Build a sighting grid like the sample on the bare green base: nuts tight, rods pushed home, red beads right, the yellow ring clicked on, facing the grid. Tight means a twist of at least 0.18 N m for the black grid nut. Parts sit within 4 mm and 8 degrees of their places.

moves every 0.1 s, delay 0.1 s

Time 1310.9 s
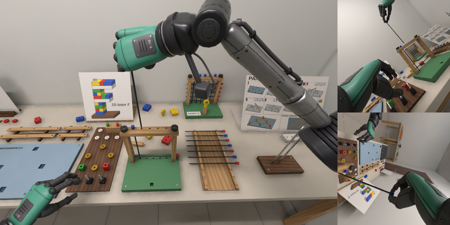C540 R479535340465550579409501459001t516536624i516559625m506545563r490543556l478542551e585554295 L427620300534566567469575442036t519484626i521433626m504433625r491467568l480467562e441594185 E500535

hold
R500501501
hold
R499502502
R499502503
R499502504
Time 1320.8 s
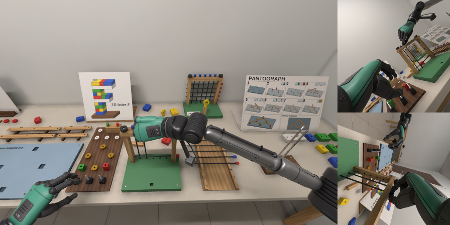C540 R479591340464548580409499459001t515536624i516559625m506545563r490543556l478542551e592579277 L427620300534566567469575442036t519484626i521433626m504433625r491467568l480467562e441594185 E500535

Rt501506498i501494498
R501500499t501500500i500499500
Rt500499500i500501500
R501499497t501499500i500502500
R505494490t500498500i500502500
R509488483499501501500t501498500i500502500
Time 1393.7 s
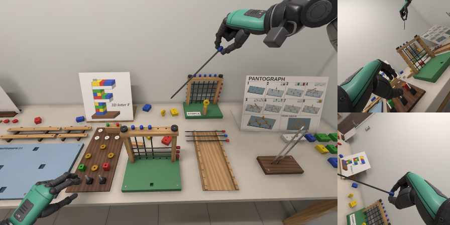C540 R542530366484580558432449552001t515535624i516558626m507544567r490542560l479540554e610556276 L427620300534566567469575442036t519484626i521433626m504433625r491467568l480467562e441595185 E500535

R466500491512488490500
R466500490512488490500
R467500489512488490500t501506499
R468501488512488491500
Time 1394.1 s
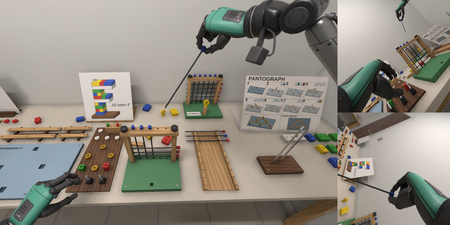C540 R528530363484571568418452531001t515535624i516558626m507544567r490542560l479540554e607557280 L427620300534566567469575442036t519484626i521433626m504433625r491467568l480467562e441595185 E500535

R470501487512488490500
R471501486512487490500
R472501484512488490500
R473501483512488490500t502507498
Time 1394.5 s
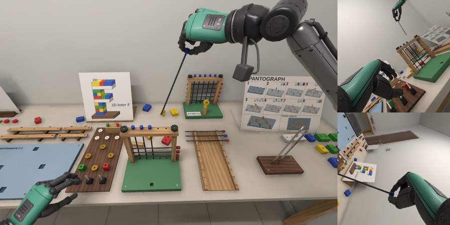C540 R515530358482561577408462508001t515534625i516558626m507544567r490542560l479540554e603557282 L427620300534566567469575442036t519484626i521433626m504433625r491467568l480467562e441594185 E500535

R474501482512488490500
R475500481512488490500m500500499
R477501480511488490500t501507498
R478501478511488490500
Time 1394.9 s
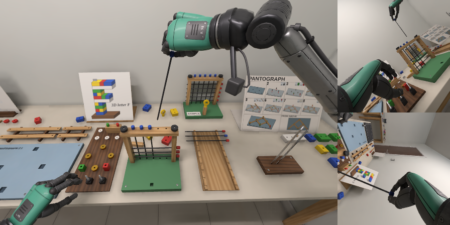C540 R504530351477550583404476487001t516535625i516558626m507544567r490542560l479540554e601557284 L427620300534566567469575442036t519484626i521433626m504433625r491467568l480467562e441595185 E500535

R478502479511488491500
R480504480511489491500
R485509486508492493500
R491514491505495496500
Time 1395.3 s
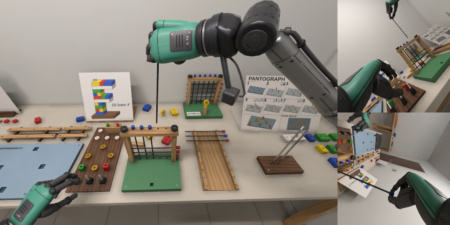C540 R496531342469541586405493470001t516535625i516558626m507544566r490542560l479540554e599556286 L427620300534566567469575442036t519484626i521433626m504433625r491467568l480467562e441595185 E500535

R496513496
R499507498500498499500
R500503499
R500502500
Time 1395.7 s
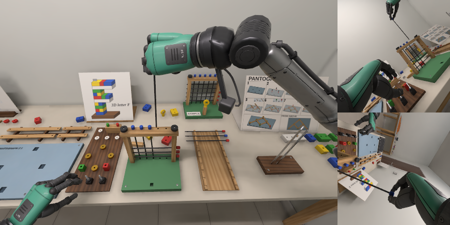C540 R494535341467539586406496466001t516535625i516558626m507544566r490542560l479540554e599558285 L427620300534566567469575442036t519484626i521433626m504433625r491467568l480467562e441595185 E500535

hold
hold
hold
R500501501
hold
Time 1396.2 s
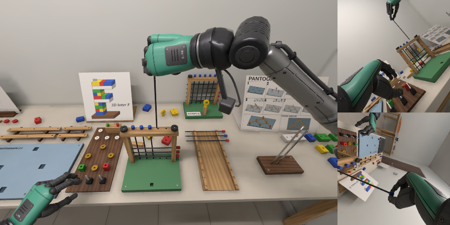C540 R494535341467539586406496466001t516535625i516558626m507544566r490542560l479540554e599558285 L427620300534566567469575442036t519484626i521433626m504433625r491467568l480467562e441595185 E500535

R501502502501500500500
R501502504
R502503505
R501502504
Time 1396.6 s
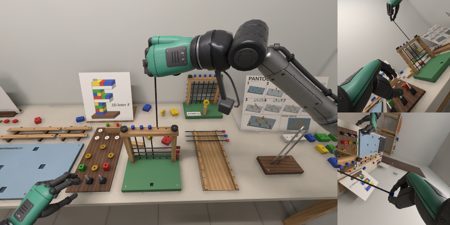C540 R494536342467539586406497466001t516535625i516558626m507544566r490542560l479540554e600558285 L427620300534566567469575442036t519484626i521433626m504433625r491467568l480467562e441595185 E500535

R501502503
R500501502
R501501501
hold
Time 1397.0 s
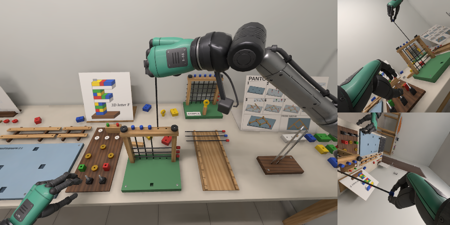C540 R494537343467539586406496466001t516535625i516558626m507544566r490542560l479540554e600559285 L427620300534566567469575442036t519484626i521433626m504433625r491467568l480467562e441595185 E500535

R500500500
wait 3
R500500500
R501501499
R501502499
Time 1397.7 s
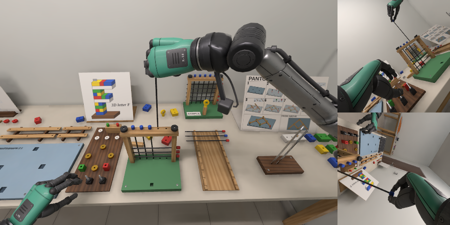C540 R494537343467539586406496466001t516535625i516558626m507544566r490542560l479540554e600559285 L427620300534566567469575442036t519484626i521433626m504433625r491467568l480467562e441595185 E500535

R501502499
R500502499
R500503499
R500503500
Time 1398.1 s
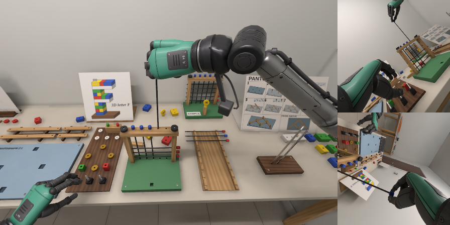C540 R495538343467539586406496466001t516535625i516558626m507544566r490542560l479540554e600559284 L427620300534566567469575442036t519484626i521433626m504433625r491467568l480467562e441595185 E500535

R500503500
hold
hold
hold
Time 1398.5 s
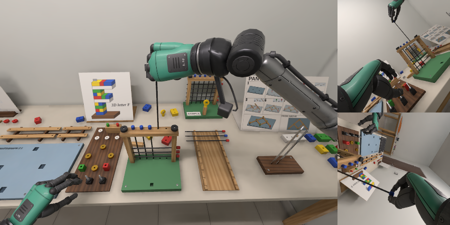C540 R495540343467539586406497466001t516535625i516558626m507544566r490542560l479540554e600560284 L427620300534566567469575442036t519484626i521433626m504433625r491467568l480467562e441595185 E500535

R498509497501500499500
R497519494502500499500
R497532493503500499500
R498541494503500499500
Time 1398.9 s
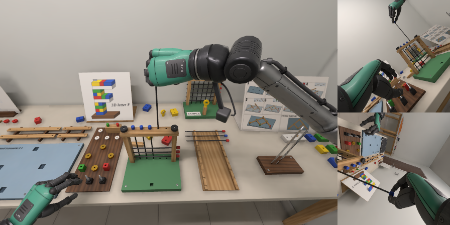C540 R494543342467538587406498466001t516535625i516558626m507544566r490542560l479540554e601562283 L427620300534566567469575442036t519484626i521433626m504433625r491467568l480467562e441595185 E500535

R499549497
R500551499
R500552500
R500550500
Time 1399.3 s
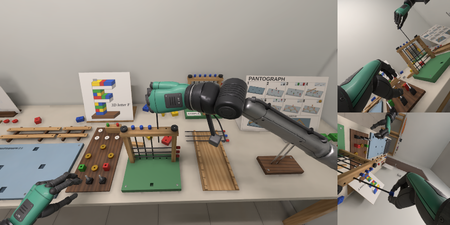C540 R494562341468536588406500466001t516535625i516558626m507544566r490542560l479540554e603570276 L427620300534566567469575442036t519484626i521433626m504433625r491467568l480467562e441595185 E500535

R500542500
R500533500
R500522499
R500513500
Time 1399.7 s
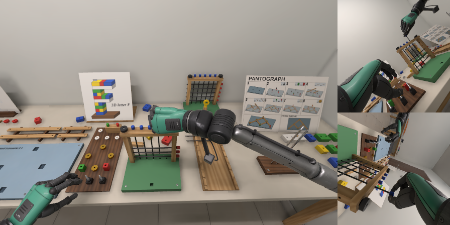C540 R493580341468536588406500466001t516535625i516558626m507544566r490542560l479540554e604576270 L427620300534566567469575442036t519484626i521433626m504433625r491467568l480467562e441595185 E500535

R500506500
R500503500
hold
R500500500
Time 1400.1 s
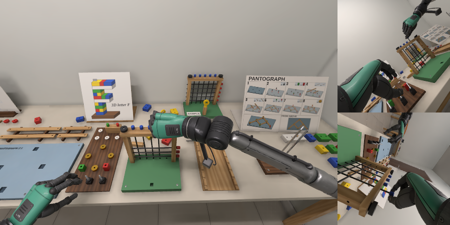C540 R494583341468536588406500466001t516535625i516558626m507544566r490542560l479540554e604577269 L427620300534566567469575442036t519484626i521433626m504433625r491467568l480467562e441594185 E500535

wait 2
R500501500
R500502500499500500500
R499502501
R499502501498500499500
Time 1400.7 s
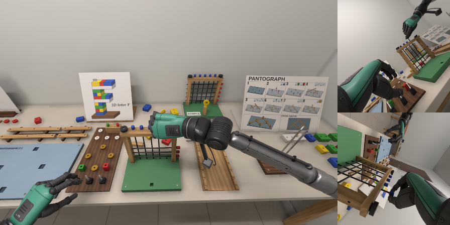C540 R494584341468536587406500466001t516535625i516558626m507544566r490542560l479540554e604577269 L427620300534566567469575442036t519484626i521433626m504433625r491467568l480467562e441595185 E500535

R500503500
R500502500
R500501500
hold
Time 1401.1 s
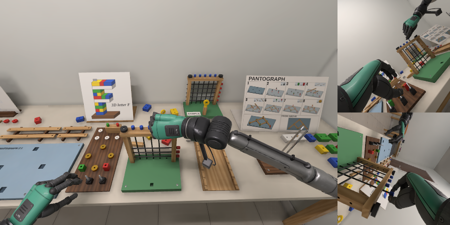C540 R493585341468538587406500466001t516535625i516558626m507544566r490542560l479540554e604577269 L427620300534566567469575442036t519484626i521433626m504433625r491467568l480467562e441594185 E500535

hold
R500502500
R501504500500500501500
R501505500
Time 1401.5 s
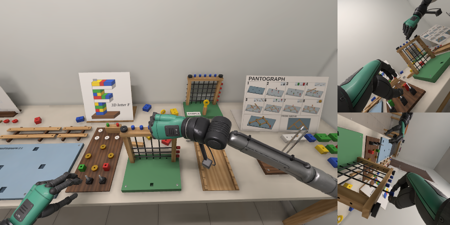C540 R493585341468538587406500466001t515535625i516558626m507544566r490542560l479540554e604577269 L427620300534566567469575442036t519484626i521433626m504433625r491467568l480467562e441595185 E500535

R500504500
R500503500
R500503499
R500504499
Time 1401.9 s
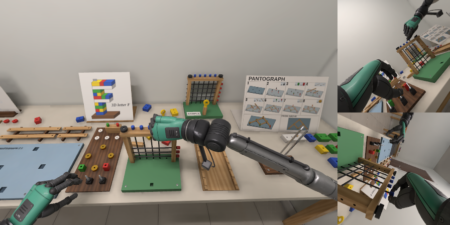C540 R493587341468538587406499466001t515535625i516558626m507544566r490542560l479540554e604577268 L427620300534566567469575442036t519484626i521433626m504433625r491467568l480467562e441595185 E500535

Rt501507498i501493498r500500499
R500503500500500500500t502509498i501492498
R500501501t501506498i500495498m500500499r500501498l500501499
Rt501502499i500497499r500501499
